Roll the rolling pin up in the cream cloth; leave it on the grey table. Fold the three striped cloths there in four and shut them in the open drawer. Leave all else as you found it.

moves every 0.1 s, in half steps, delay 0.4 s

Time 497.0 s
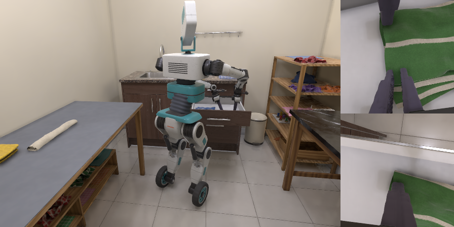C521 R653676725500597523484522404000e637572647 L625678730539592491477501403014e530587722

hold
L499506502500500500500
hold
hold
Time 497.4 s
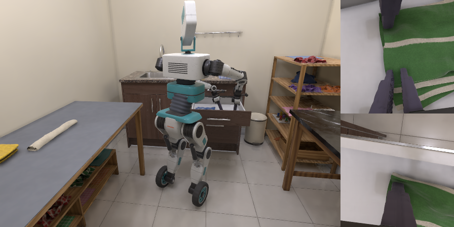C521 R653680725500597523484523404000e635575648 L625679730540591491477501403014e531588720

L494506501
L490506500
L486506502
L482506504
L479506504e484496520
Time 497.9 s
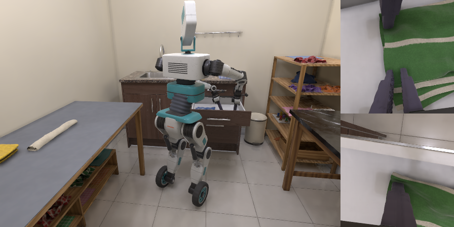C521 R653680725500597523484523404000e634576648 L625679730540591491477501403014e531588720

L478506505
L476506504
L478506503
L479506504
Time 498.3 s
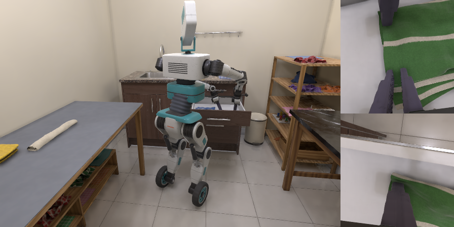C521 R653680725500597523484523404000e635576648 L623679730541591491478501403014e528589723

L482506504
L486504502
L490502500
L494494501
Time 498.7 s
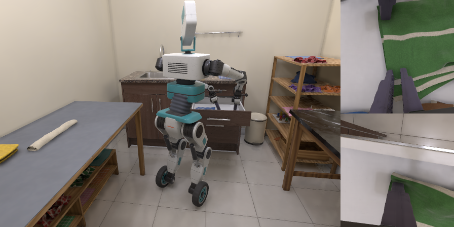C521 R653680725500597523484523404000e634576648 L619679730541591491478501403014e524588727

R500504497 L497484500
R498494493497500500500 L496470499500500503500
R495478491 L492460497501500508500
R491456485496500499500 L487450494503500512500
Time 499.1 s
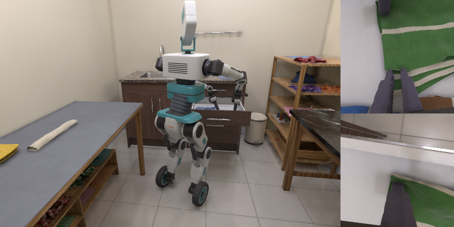C521 R653680725500597523484523404000e634576648 L616679730540591491478501403014e521588729

R488438483494500501500e528438487 L480444489503500515500
R488432480492500501500e524438486 L477442487502500517500
R486432479490500503500e520446485 L479446488501502518500
R486442482493500502500 L482456491502502517500
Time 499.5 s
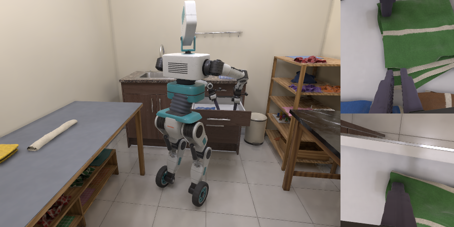C521 R652678724500598522484522404000e636573647 L616674730538592492478501403014e520584732

R491456485494500501500 L486466492502500514500e512468501
R495476493496500502500 L491482495
hold
hold
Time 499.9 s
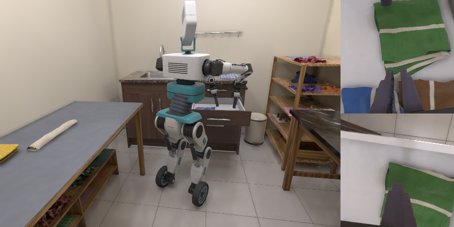C521 R649662720500599516484516403000e642561644 L611660728525597494477500403014e521576736

hold
R502506504503500502500 L502508501500500497503
R508514509508498506500 L503518502499500494505
R513520513511498509500 L505528504497500490500
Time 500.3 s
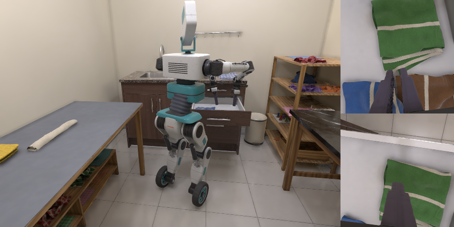C521 R648658718499599514484514402000e643556642 L609657727520598495477499403014e523572736

R515522517514498511500 L506532505497500488508
R516524518514496511500 L503534505497500488500
R516526518514496511500 L505536507499500489503
R515528517514496511500 L506538505499500489500
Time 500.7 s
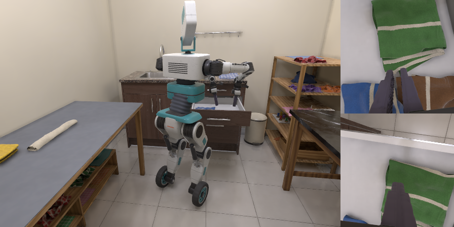C521 R649660719496598518484517403000e643558642 L609659727523597494477499403018e522573736

R514530514513498510500 L505538504499500489500
R510530510509498507500 L502534504499500492500
R505528507506498505500 L502530504499500494500
R502528504 L502526501
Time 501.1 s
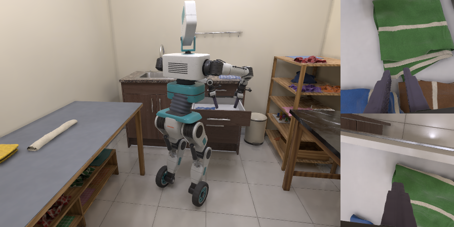C521 R652665723486595528485525405000e643566640 L611667729531595492477500403025e518579736

R502530501 L501526498
R500530503 L500522500
R502530501 L498522499
R500524500 L500518500
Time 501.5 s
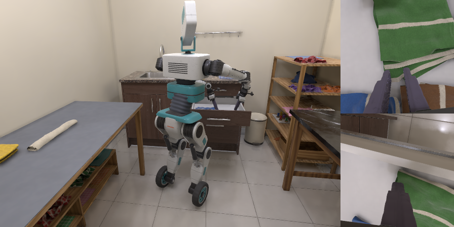C521 R654671725481593533485530406000e639575642 L611674729536593492477500403025e516584735

R500518500 L502512501
R501512498 L500506500
hold
R498504499500500500500
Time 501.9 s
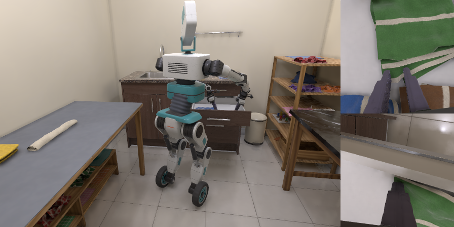C521 R654678725481592533485530406000e634580645 L611679729537593491477500403025e517587733

hold
hold
R497504500
R493504499
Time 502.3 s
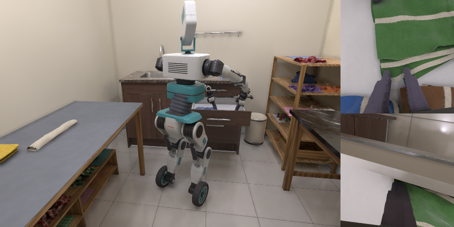C521 R654679725481592533485531406000e632582647 L611680729537593492477500403025e517588732

R487504500
R484504500
R482504501
R479504501
R479504501
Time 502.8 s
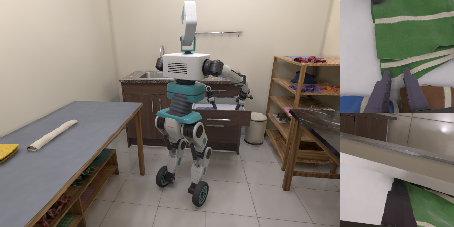C521 R654679726481592534485531406000e633582646 L611680729537593492477500403025e517588732

R482504501
R483504499
R483504499
R484504500
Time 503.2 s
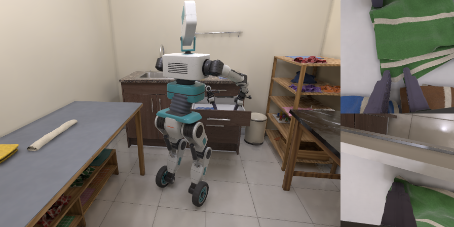C521 R651679726481592534485531406000e635580644 L611680729537593492477500403025e517588732

R489504501
hold
R496504499
hold
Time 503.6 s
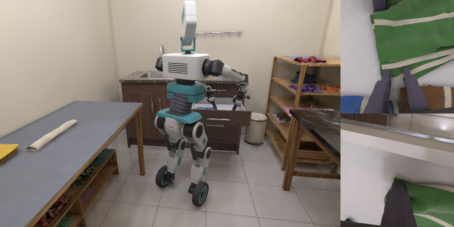C521 R648679726481592534485531406000e636579643 L611680729537593492477500403025e517588732

hold
R498504499498502493500 L498494499
R497506500497504485500 L500482500e500484510
R496506499496508479500 L510476500
R496506499496508476500 L519478502
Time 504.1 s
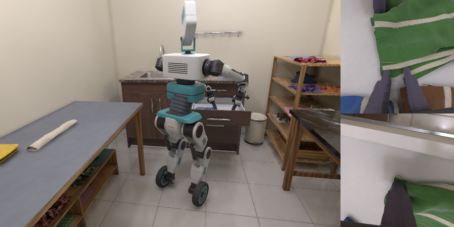C521 R646679726481592534485531406000e636579643 L611680729537593492477500403025e517588732

R497506498496508476500 L526484500
R497506498495508478500 L530490501
R497506498496506482500e492486519 L530500498
R497506498497504488500 L525508497
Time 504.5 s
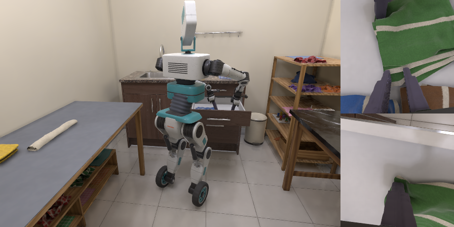C521 R646680727492594532485531406000e638575643 L612677729537593492477500403025e518585733

L520512498
L514516501
L507518501
L503516500
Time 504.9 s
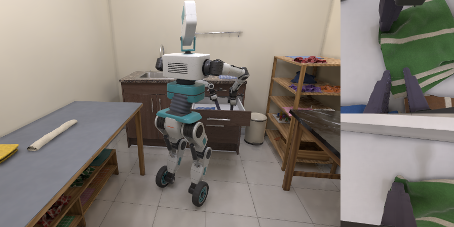C521 R646680727509595530485531406000e637569648 L618675729537593491477500403025e523585730

L500514500
L500512500
hold
hold
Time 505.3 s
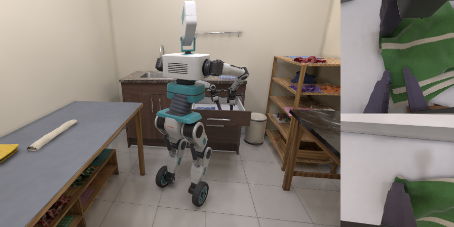C521 R646680727512595530485531406000e637568649 L621677729537593491477500403025e527587725

hold
L496506499
L492506501
L486506502
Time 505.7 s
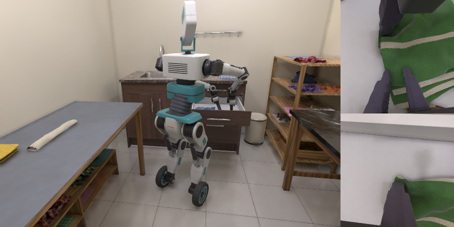C521 R646680727512595530485531406000e637568649 L621679729537593491477500403025e528588724

L483506502
L482506504
L480506502
L479506504
L479506504
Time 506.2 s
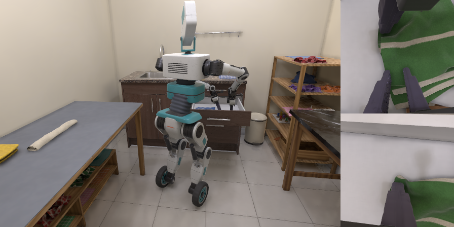C521 R646680727512595530485531406000e637568649 L620679729537592491477500403025e526588725

L482506504
L483506502
L486506502
R500506497 L490504503
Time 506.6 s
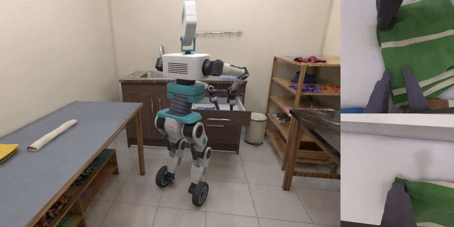C521 R645680727512595530485531406000e637568649 L617679729537592491477500403025e522588729

L492496504
R500504497 L493486502e496484512
R501494493497500500500 L496472499500500503500
R500480487495500503500 L497458498501500506500
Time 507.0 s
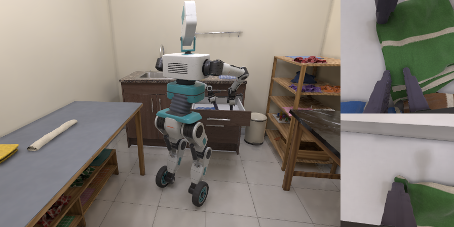C521 R645680727511595530485531406000e637568649 L614679729537592492477500403025e520588731

R501456483491500508500 L492450494501500511500
R501440480487498510500 L491444493502500514500
R502432478487498510500 L489444491503500515500
R499434476486498512500 L488446493503500515500
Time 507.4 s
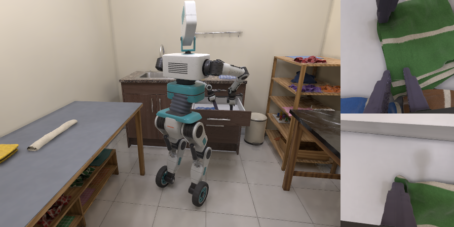C521 R645679726511595529485530406000e637568648 L613676729536593492477500403025e519585733

R499442479489498511500 L488454493502500514500
R501456486491498508500 L492466494500502510500
R501478493 L497482498501502506500
R500494497 L498496499
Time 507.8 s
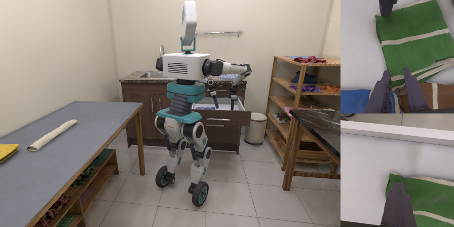C521 R645670723506597522484523404000e641561645 L611666728529595493477500403025e520578736

hold
L500502500
Le502492501
hold
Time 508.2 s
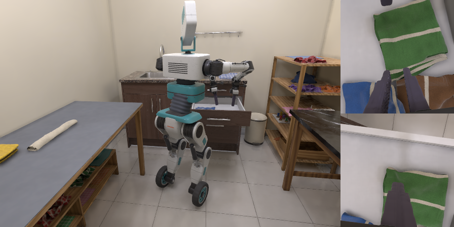C521 R645658719499599515484514402000e643556643 L609657727521598494477499403025e522573736

R497490495 L498492499
R489470481 L491478495499500502500
R482452468 L485462496500500503500
R475442460 L482452494500500503500
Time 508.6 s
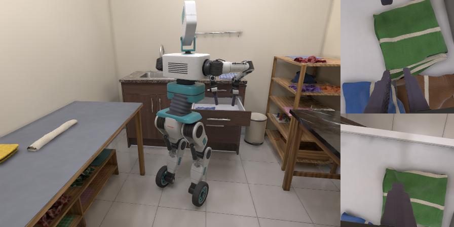C521 R645658718499599515484514402000e643556642 L609657727520598494477499403025e523572736

R472446455 L479446491500500503500
R468456450 L476440491501500506500
R465472447 L473436492501500506500
R462490442 L472436493501500506500
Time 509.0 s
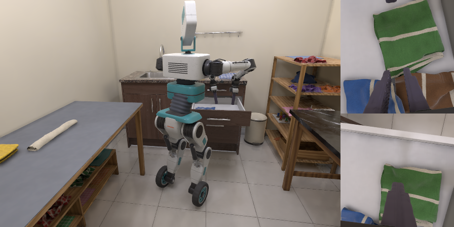C521 R643652715499599515484515402000e646551638 L607652726519598494477499403025e521570738

R457500432500500500500 L470440496e482458516
R450502425504500498500e516504438 L471442498499500504500e483462515
R446504419505500497500e515512433 L468446502499500504503e479472514
R442506418507500498500e512522430 L463450504501500506500e477472513
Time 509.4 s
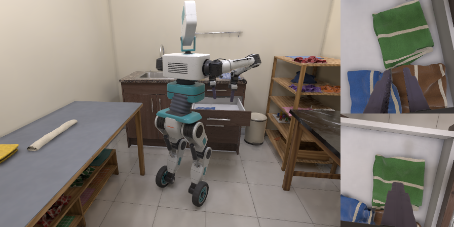C521 R636642704499599515484515402000e649542628 L602639724517598495477499403025e518563742

R443506424507500498500e508530435 L457450509501500506504
R448506431507500498500e504538440 L450448512
R454506446508500496500e502538453 L444450512502500504508
R460506463508500496500e502530468 L440452514
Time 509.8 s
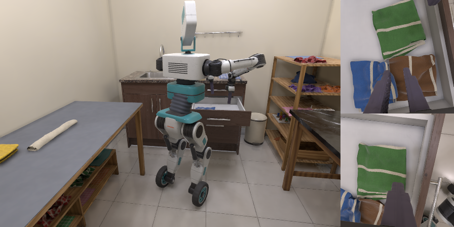C521 R626642688501598518484518403000e652542615 L596626724514599495477499403025e513555745

R468514480510500497500e499528482 L441452517501500506503
R476526491511500499500e497536488 L441454517501500506500
R480538499511500499500e497546490 L446458513
R482550501513500500500e492562481 L450464512502500504500
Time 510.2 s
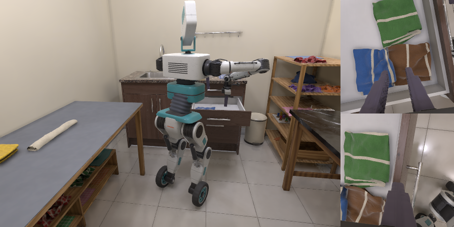C521 R615644673504597524485525404000e654549601 L585615726511599497477499403033e505549749

R484552500514500498500e488564480 L456470511502500504504
R490546500511500499500e486554482 L465476508
R492530501508500499500e490536487 L478484505
R497514500 L490492503
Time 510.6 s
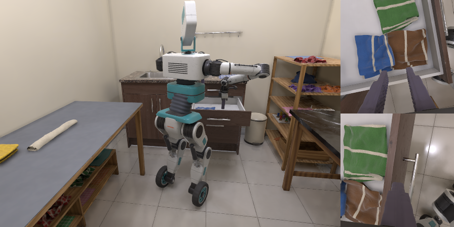C521 R609649671506594532485533407000e653558598 L572605730509600498477500403036e494544751

hold
hold
hold
hold
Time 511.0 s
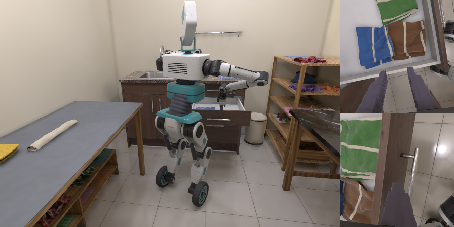C521 R606658671507592540485540410000e651569594 L564600732508600499477500403040e487541752

hold
R502500501
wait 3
R501500508
R502500517e498512506
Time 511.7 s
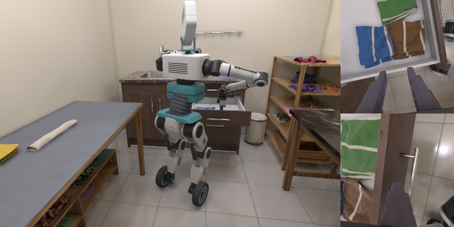C521 R606659671507591540485541410000e651569594 L564599732507600499477500403040e487541752

R504498524503500500500e496514505
R505500529e499512512
R506500535504500498500e499510520
R508500542506500499500e500508523
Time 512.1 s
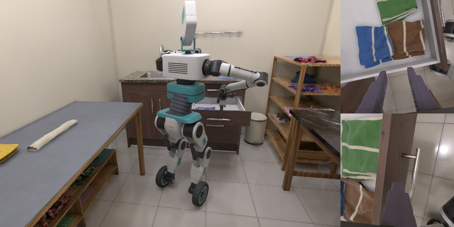C521 R606659672507591540485541410000e651569595 L564599732507600499477500403040e487541752

R507500546506500499500e501506524
R507500549507500498500e499508530
R506500553508500499500e498508532
R505500558508500499500e498510532
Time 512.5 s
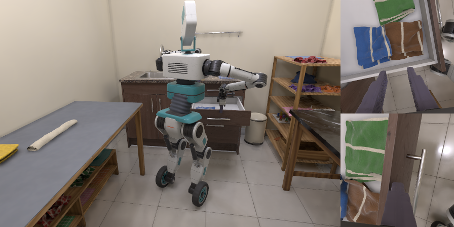C521 R607659678507590542485543411000e650572597 L564599731507600499477500403040e487541752

R504500562510500497500e495516532
R503500567511498499500e490526525
R502498568513498500500
R500498571513500500500
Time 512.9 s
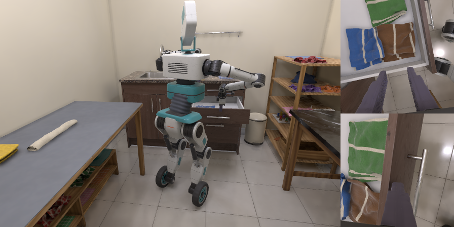C521 R609659688508589546485546413000e650573603 L564599732507600499477500403040e487541752

R500498574511500499500
R499498576511498499500
R499498576512498497500
R499498573514498498500e480530532
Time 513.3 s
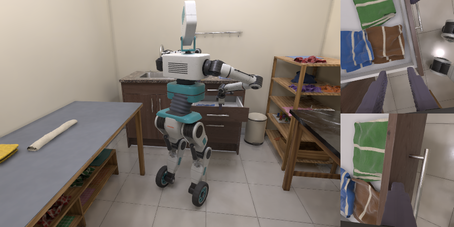C521 R611659701509585552486553416000e649578609 L564599732507600499477500403040e487541752

R499498573513500500500e478530531
R499498573511500499500e480522538
R497498572511498499500e481516541
R497498569511498499500e482512539
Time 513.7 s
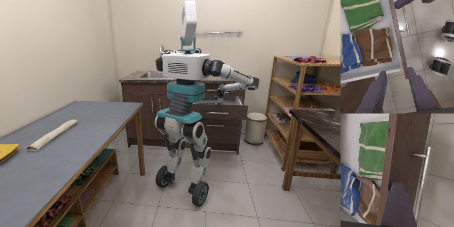C521 R612659716510580559487559421000e646581617 L564599732507600499477500403040e487541752

R499498566510500497500
R498498567510500497500
R498498570510498497500
R499498573511498499500
